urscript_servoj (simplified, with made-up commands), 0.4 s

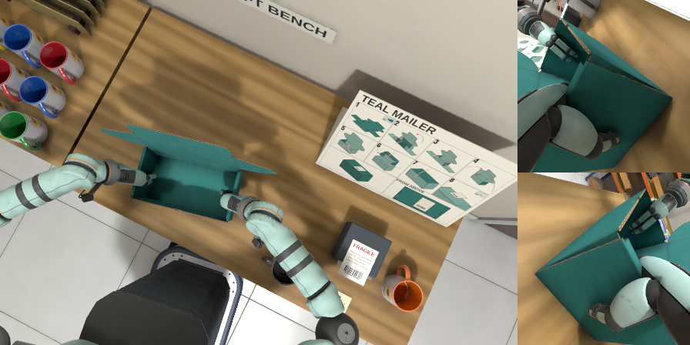R joints 55 49 -60 97 95 -55 -33, 492 -96 54, 26 1 -97, -3 100 0, 3, tips 12 32 103, 18 47 104, 3 48 104. L joints 41 54 -44 104 93 -62 -31, 477 164 54, 25 3 -97, -8 100 1, 5, tips 13 -31 103, 17 -48 104, 4 -49 104. Torso joints 248. Base. Camera 478 -182 1090, 10 4 -99, 31 -95 -1
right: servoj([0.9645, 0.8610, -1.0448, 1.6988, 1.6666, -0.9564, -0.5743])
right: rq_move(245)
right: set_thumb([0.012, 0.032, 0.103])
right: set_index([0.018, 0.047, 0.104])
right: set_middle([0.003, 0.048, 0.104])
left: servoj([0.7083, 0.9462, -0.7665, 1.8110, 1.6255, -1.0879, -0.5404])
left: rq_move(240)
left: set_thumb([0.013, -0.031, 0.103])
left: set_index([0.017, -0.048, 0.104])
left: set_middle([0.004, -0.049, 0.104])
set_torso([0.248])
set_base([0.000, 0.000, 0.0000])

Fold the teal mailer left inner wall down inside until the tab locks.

right: servoj([0.9523, 0.8606, -1.0389, 1.6887, 1.6723, -0.9454, -0.6034])
right: rq_move(255)
right: set_thumb([0.019, 0.064, 0.084])
right: set_index([0.016, 0.027, 0.093])
right: set_middle([0.004, 0.035, 0.098])
left: servoj([0.7313, 0.9267, -0.8036, 1.7966, 1.5784, -1.1246, -0.5058])
left: rq_move(255)
left: set_thumb([0.013, -0.042, 0.100])
left: set_index([0.018, -0.044, 0.103])
left: set_middle([0.004, -0.046, 0.103])
